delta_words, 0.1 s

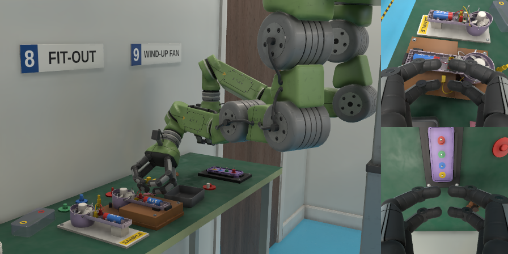R 71 354 1540, 0 100 0, -51 0 -86, 9, tips 18 -12 130, 18 13 130, -18 12 130, -18 -12 131. L -107 394 1180, -33 65 -68, -90 -1 43, 9, tips 18 12 131, 18 -12 131, -18 -13 131, -18 13 130. Base. Camera 1255, 0 19 98, 100 -2 0

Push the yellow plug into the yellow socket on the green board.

R right 0 open 1t500500500i500500500m500500500r500500499 L left 2 down 7 near 3 cw 1 close 1t500500500i500500500m500500500r500500501 B500500500
